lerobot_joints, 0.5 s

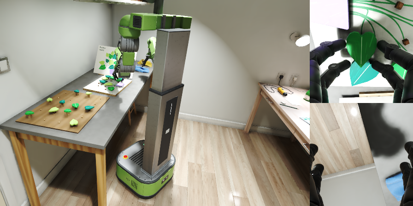R joints 35 -19 85 51 113 156 64, 410 -430 135, 0 1 -100, 97 24 0, 126, tips 18 -74 147, 18 74 147, -18 74 147, -18 -74 147. L joints -35 18 27 67 124 143 4, 486 -89 52, 1 -1 -100, 91 42 0, 46, tips 18 31 147, 18 -31 147, -18 -25 146, -18 25 145. Torso joints 698. Base. Camera -816 1071 714, 53 -72 -45, -77 -63 10
{"right_j1.pos": 35.4, "right_j2.pos": -19.5, "right_j3.pos": 84.5, "right_j4.pos": 50.8, "right_j5.pos": 113.1, "right_j6.pos": 156.2, "right_j7.pos": 63.9, "right_grip.pos": 100, "right_thumb_x.pos": 18.4, "right_thumb_y.pos": -73.8, "right_thumb_z.pos": 146.7, "right_index_x.pos": 18.4, "right_index_y.pos": 73.7, "right_index_z.pos": 146.7, "right_middle_x.pos": -18.4, "right_middle_y.pos": 73.7, "right_middle_z.pos": 146.7, "right_ring_x.pos": -18.4, "right_ring_y.pos": -73.7, "right_ring_z.pos": 146.7, "left_j1.pos": -35.2, "left_j2.pos": 17.6, "left_j3.pos": 26.7, "left_j4.pos": 67.0, "left_j5.pos": 123.8, "left_j6.pos": 143.1, "left_j7.pos": 3.5, "left_grip.pos": 36, "left_thumb_x.pos": 18.5, "left_thumb_y.pos": 30.8, "left_thumb_z.pos": 146.6, "left_index_x.pos": 18.4, "left_index_y.pos": -31.1, "left_index_z.pos": 146.9, "left_middle_x.pos": -18.4, "left_middle_y.pos": -25.3, "left_middle_z.pos": 145.5, "left_ring_x.pos": -18.4, "left_ring_y.pos": 25.3, "left_ring_z.pos": 145.5, "t1.pos": 697.6, "forward.pos": 0.0, "left.pos": 0.0, "turn_left.pos": 0.0}

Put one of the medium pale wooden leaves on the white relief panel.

{"right_j1.pos": 35.3, "right_j2.pos": -19.6, "right_j3.pos": 84.6, "right_j4.pos": 50.8, "right_j5.pos": 113.1, "right_j6.pos": 156.3, "right_j7.pos": 63.9, "right_grip.pos": 100, "right_thumb_x.pos": 18.4, "right_thumb_y.pos": -73.8, "right_thumb_z.pos": 146.7, "right_index_x.pos": 18.4, "right_index_y.pos": 73.6, "right_index_z.pos": 146.7, "right_middle_x.pos": -18.4, "right_middle_y.pos": 73.6, "right_middle_z.pos": 146.7, "right_ring_x.pos": -18.4, "right_ring_y.pos": -73.6, "right_ring_z.pos": 146.7, "left_j1.pos": -31.6, "left_j2.pos": 11.2, "left_j3.pos": 35.8, "left_j4.pos": 68.1, "left_j5.pos": 116.5, "left_j6.pos": 152.0, "left_j7.pos": -5.7, "left_grip.pos": 43, "left_thumb_x.pos": 18.4, "left_thumb_y.pos": 35.1, "left_thumb_z.pos": 146.5, "left_index_x.pos": 18.4, "left_index_y.pos": -35.0, "left_index_z.pos": 146.9, "left_middle_x.pos": -18.4, "left_middle_y.pos": -34.7, "left_middle_z.pos": 146.5, "left_ring_x.pos": -18.4, "left_ring_y.pos": 35.2, "left_ring_z.pos": 146.2, "t1.pos": 697.5, "forward.pos": 0.1, "left.pos": 0.1, "turn_left.pos": 0.0}
